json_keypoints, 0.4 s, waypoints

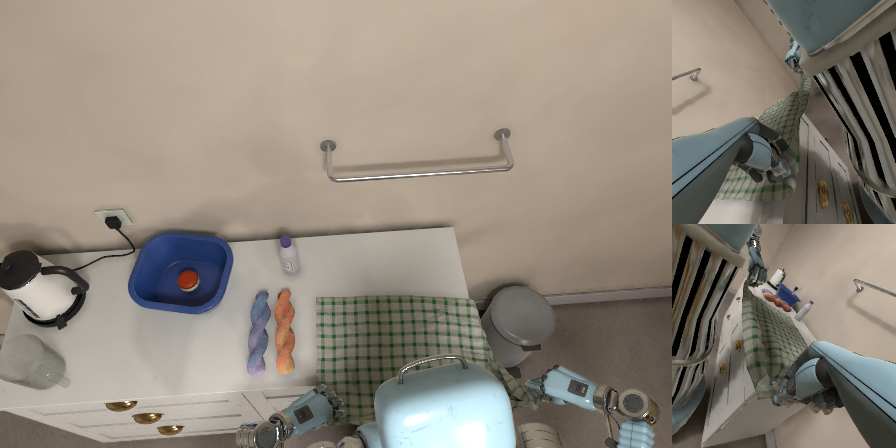R 204 -368 879, 0 0 -100, 58 82 0, 0, tips 18 79 126, 18 96 126, 7 66 81, -9 64 58, -22 62 51. L 189 193 880, 1 -1 -100, -45 89 -1, 0, tips 15 -85 124, 25 -91 128, 7 -95 129, -11 -90 122, -28 -93 107. Camera -44 156 2232, 52 -2 -86, -7 -100 -2
{"right": {"points": [203.7, -368.3, 999.0, 197.8, -376.0, 879.0, 209.4, -359.6, 879.0], "thumb": [18.5, 78.7, 126.5], "index": [18.1, 95.5, 126.0], "middle": [6.8, 66.4, 81.1], "ring": [-9.4, 64.2, 57.9], "little": [-22.0, 62.4, 50.9]}, "left": {"points": [188.6, 193.6, 1000.3, 184.8, 201.9, 880.2, 193.8, 184.0, 880.3], "thumb": [15.2, -84.6, 124.4], "index": [25.2, -90.8, 127.9], "middle": [6.6, -94.8, 129.3], "ring": [-11.2, -90.3, 122.4], "little": [-27.9, -93.3, 106.5]}}

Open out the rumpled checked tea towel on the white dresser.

{"right": {"points": [314.6, -378.2, 1076.4, 299.0, -384.3, 957.1, 311.0, -368.3, 956.4], "thumb": [17.4, 95.7, 119.4], "index": [21.1, 77.8, 120.7], "middle": [7.7, 65.4, 77.1], "ring": [-10.2, 63.8, 58.0], "little": [-21.0, 62.1, 51.4]}, "left": {"points": [319.4, 190.9, 1080.9, 316.3, 196.8, 960.7, 328.3, 180.8, 961.2], "thumb": [17.7, -100.9, 117.1], "index": [22.1, -79.9, 123.2], "middle": [5.9, -84.1, 124.7], "ring": [-11.2, -90.9, 122.3], "little": [-27.8, -93.4, 106.5]}}
